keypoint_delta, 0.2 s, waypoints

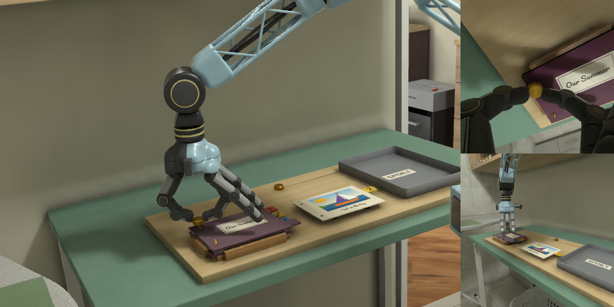R -109 503 1126, 0 100 0, 100 0 -8, 17, tips 0 -24 158, 30 124 158, 0 16 160, -30 124 157. Camera 574, -3 31 95, 100 9 0

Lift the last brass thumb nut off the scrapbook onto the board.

R505493509516501502486501498t500506497i500499500m500488494r500500500
